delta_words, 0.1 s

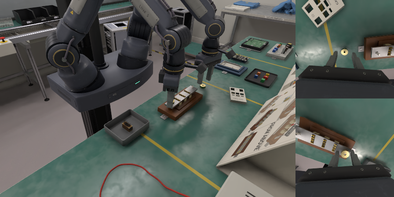R 84 404 544, 0 100 0, -23 0 -97, 35. L 249 417 718, 0 100 0, -82 0 -57, 46. Base. Camera 461, 0 59 81, 100 0 0

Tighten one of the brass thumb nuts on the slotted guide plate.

R near 1 ccw 25 L right 0 B500500500
